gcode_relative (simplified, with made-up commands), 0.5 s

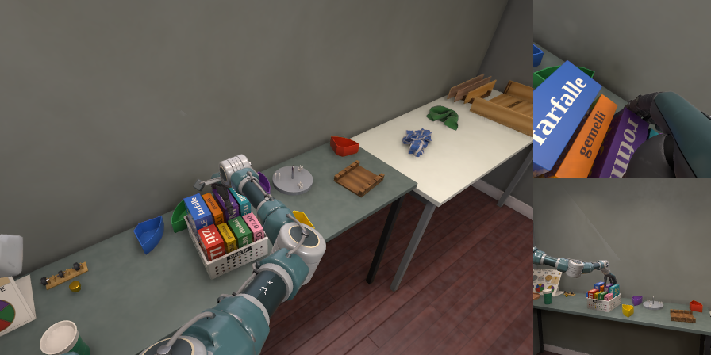R 702 -298 174, 1 -1 -100, 97 24 0, 96, tips 14 -17 121, 21 108 123, 4 106 126, -13 106 122, -28 101 104. Base. Camera -78 -241 921, 74 -20 -65, -26 -96 -1

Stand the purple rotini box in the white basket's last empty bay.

G91 G1 X0.0 Y0.0 Z0.0 A0.0 B-0.3 C0.0 S96.0
M100 (thumb) 0.8 -10.0 -5.1
M100 (index) 0.0 12.2 -6.5
M100 (middle) 0.0 10.3 -5.9
M100 (ring) -0.2 9.1 -5.2
M100 (little) 0.5 6.5 -4.3
